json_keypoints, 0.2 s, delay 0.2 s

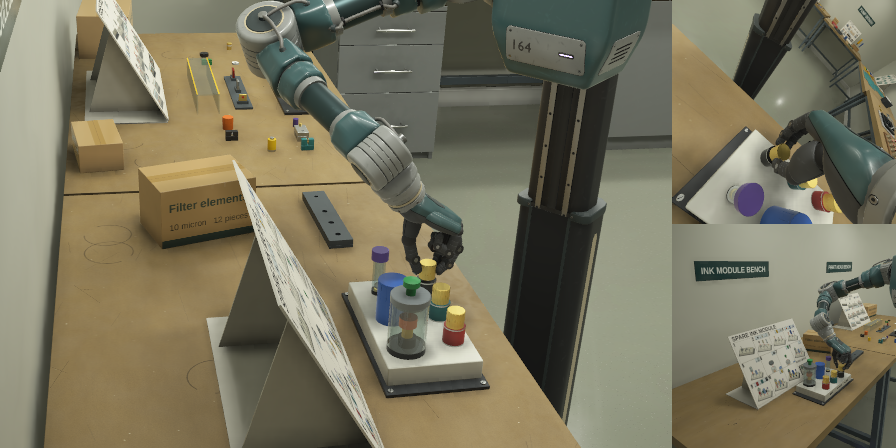R 314 -34 89, 1 -1 -100, -87 50 -1, 18, tips 16 31 124, 24 63 125, 6 63 125, -10 42 56, -22 42 51. Base. Camera 1503 671 803, -72 -54 -43, -61 79 5
{"arm": {"points": [312.9, -33.0, 208.6, 330.3, -43.1, 88.9, 297.8, -24.4, 88.4], "thumb": [15.8, 30.6, 123.7], "index": [23.6, 63.1, 125.0], "middle": [5.9, 63.2, 125.0], "ring": [-10.0, 42.3, 56.0], "little": [-21.8, 41.8, 50.6]}, "base": [0.0, 0.0, 0.000]}

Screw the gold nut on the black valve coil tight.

{"arm": {"points": [311.9, -34.5, 208.5, 315.3, -46.3, 88.5, 311.1, -22.0, 88.5], "thumb": [15.7, 30.4, 123.7], "index": [23.5, 63.0, 125.0], "middle": [5.9, 63.1, 125.0], "ring": [-10.5, 41.7, 56.6], "little": [-21.4, 41.8, 50.5]}, "base": [0.0, -0.1, 0.000]}
